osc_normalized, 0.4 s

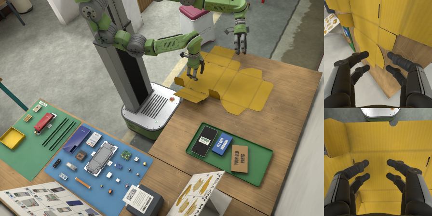R 515 -38 48, 0 0 -100, 0 100 0, 40, tips 18 -28 147, 18 28 146, -18 28 146, -18 -28 147. L 678 203 72, 36 -71 -60, -4 64 -77, 41, tips 18 28 146, 18 -29 147, -18 -28 147, -18 28 147. Base. Camera 1039 -877 1128, -43 41 -80, 83 53 -17

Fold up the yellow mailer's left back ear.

[0.001, -0.001, -0.164, 0.000, 0.000, 0.000, 0.36, 0.000, 0.000, 0.000, 0.000, 0.000, 0.000, 0.000, 0.000, 0.000, 0.000, 0.000, 0.000, 0.025, -0.006, -0.110, 0.000, 0.000, 0.007, 0.36, 0.000, 0.000, 0.000, 0.000, 0.000, 0.000, 0.000, 0.000, 0.000, 0.000, 0.000, 0.000, 0.000, 0.000, 0.000]
